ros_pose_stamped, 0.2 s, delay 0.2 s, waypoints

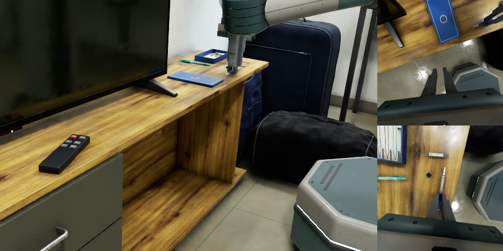R 608 -4 15, 0 0 -100, -100 -3 0, 9. L 500 237 109, 1 -1 -100, -18 -98 1, 20. Base. Camera -54 1576 453, 43 -82 -37, -87 -49 6
right_pose: {position: {x: 0.6077, y: -0.0036, z: 0.0155}, orientation: {x: -0.718, y: 0.696, z: -0.001, w: 0.002}}
right_gripper: {position: 0.0092}
left_pose: {position: {x: 0.4999, y: 0.2372, z: 0.1088}, orientation: {x: 0.996, y: -0.091, z: 0.006, w: 0.004}}
left_gripper: {position: 0.0199}
base: {forward: 0.0000, left: 0.0000, turn_left: 0.000}

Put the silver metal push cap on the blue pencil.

right_pose: {position: {x: 0.6083, y: -0.0041, z: 0.0130}, orientation: {x: -0.719, y: 0.695, z: -0.002, w: 0.002}}
right_gripper: {position: 0.0000}
left_pose: {position: {x: 0.4951, y: 0.2412, z: 0.1083}, orientation: {x: 0.996, y: -0.091, z: 0.002, w: 0.001}}
base: {forward: 0.0004, left: 0.0004, turn_left: 0.000}
